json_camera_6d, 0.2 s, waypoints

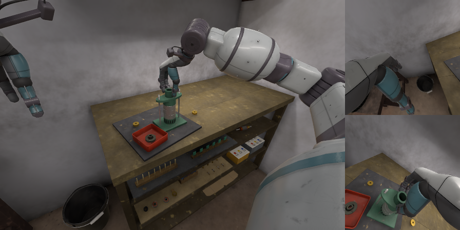R -13 -112 667, -2 84 55, -58 -45 68, 39, tips 21 24 153, 34 85 155, 8 83 154. L -361 -34 368, 0 85 53, 79 33 -52, 119, tips 22 14 152, 30 -130 154, 6 -130 154. Camera 449, 0 -85 -53
{"right": {"position": [-0.013, -0.112, 0.667], "rotation": [-0.817, 0.304, -0.490, -0.577, -0.453, 0.680], "gripper": 0.039, "thumb": [0.021, 0.024, 0.153], "index": [0.034, 0.085, 0.155], "middle": [0.008, 0.083, 0.154]}, "left": {"position": [-0.361, -0.034, 0.368], "rotation": [0.614, -0.418, 0.669, 0.789, 0.325, -0.521], "gripper": 0.119, "thumb": [0.022, 0.014, 0.152], "index": [0.030, -0.130, 0.154], "middle": [0.006, -0.130, 0.154]}}

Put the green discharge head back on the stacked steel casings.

{"right": {"position": [-0.013, -0.128, 0.658], "rotation": [-0.817, 0.304, -0.490, -0.577, -0.453, 0.680], "gripper": 0.056, "thumb": [0.022, 0.018, 0.153], "index": [0.034, 0.094, 0.155], "middle": [0.009, 0.095, 0.154]}, "left": {"position": [-0.361, -0.034, 0.368], "rotation": [0.614, -0.418, 0.669, 0.789, 0.325, -0.521], "gripper": 0.119, "thumb": [0.022, 0.014, 0.152], "index": [0.030, -0.130, 0.154], "middle": [0.006, -0.130, 0.154]}}
